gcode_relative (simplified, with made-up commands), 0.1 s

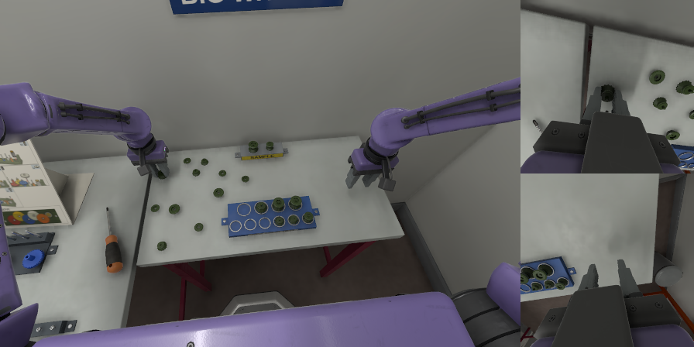R 423 -311 92, 0 0 -100, 1 -100 0, 38. L 562 270 22, 0 0 -100, 1 -100 0, 23. Base. Head -6 57. Camera 120 -7 636, 55 -5 -83, -10 -99 0

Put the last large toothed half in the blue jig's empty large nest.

T2 G91 G1 X-1.3 Y-3.2 Z8.0 A0.0 B0.0 C0.0 S0.0
